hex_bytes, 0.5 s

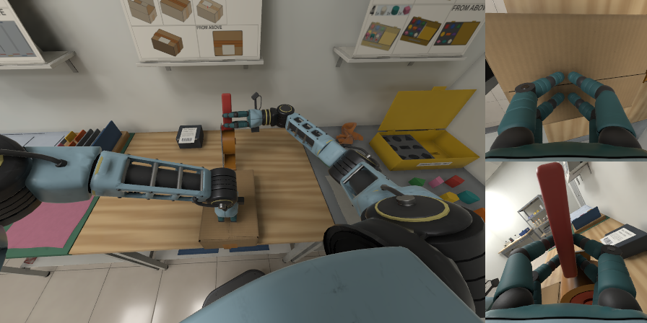R -61 379 516, -100 3 -6, -4 52 85, 15, tips 17 -17 130, 19 14 130, -19 20 131, -19 -12 130. L -45 520 223, 0 98 20, 2 -20 98, 4, tips 19 10 132, 19 -10 131, -19 -10 131, -19 11 131. Base. Head -26 50. Camera 641, 0 77 63, 100 0 0

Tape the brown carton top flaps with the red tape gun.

85B7777F37EE807796FED80D8048008008008008008008008007F2802800800800800800800EA6800800800800800800800800800800800800800800800800800
